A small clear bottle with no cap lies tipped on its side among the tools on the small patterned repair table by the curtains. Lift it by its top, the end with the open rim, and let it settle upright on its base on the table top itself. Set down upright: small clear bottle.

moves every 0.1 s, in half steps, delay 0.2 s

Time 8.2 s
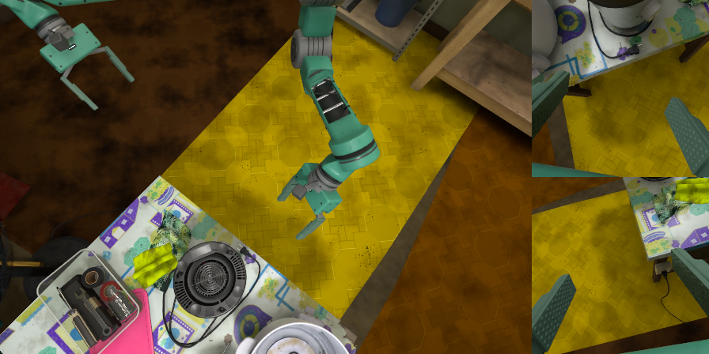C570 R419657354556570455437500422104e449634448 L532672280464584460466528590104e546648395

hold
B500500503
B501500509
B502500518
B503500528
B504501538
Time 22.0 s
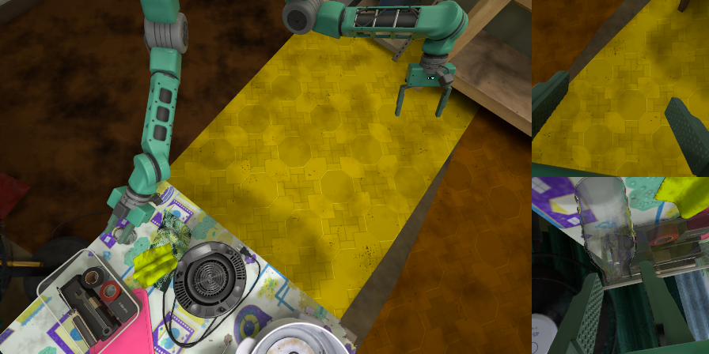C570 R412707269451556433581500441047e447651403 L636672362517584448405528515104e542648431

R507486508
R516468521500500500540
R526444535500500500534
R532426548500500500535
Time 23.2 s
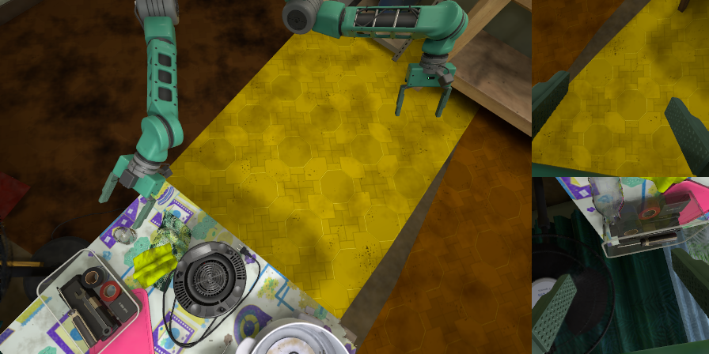C570 R423685283451556433581500442103e441643419 L636672362517584448405528515104e542647431

hold
hold
hold
hold
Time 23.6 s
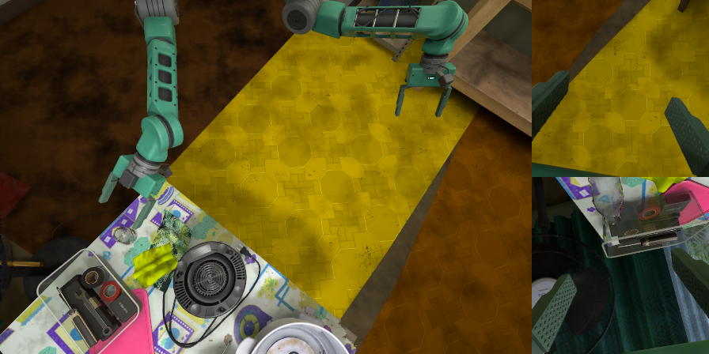C570 R423685283451556433581500442103e441643419 L636672362517584448405528515104e542647431

hold
hold
hold
hold
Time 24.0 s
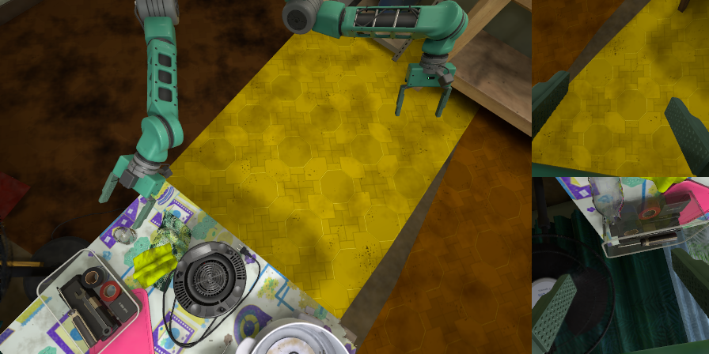C570 R423685283451556433581500442103e441643419 L636672362517584448405528515104e542647431

done
